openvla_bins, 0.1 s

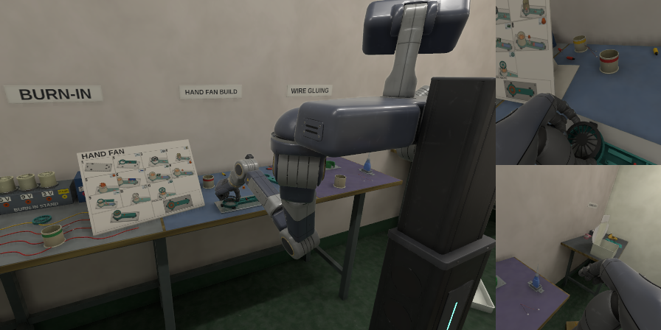R 636 -154 1086, -9 64 76, 73 -49 49, 96, tips 15 -12 123, 21 106 124, 4 106 125, -13 107 122, -28 104 102. L -78 141 1105, 14 73 66, 94 12 -33, 37, tips 16 -10 125, 15 -80 125, 6 -44 65, -10 -42 57, -22 -41 52. Base. Camera 533, 1 -95 -32

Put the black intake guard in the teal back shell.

128 128 128 128 128 128 255 128 128 128 128 128 128 128 128 128 128 128 128 128 128 128 128 130 128 128 128 128 59 128 128 128 128 128 128 128 128 128 128 128 128 128 128 128 128 128 128
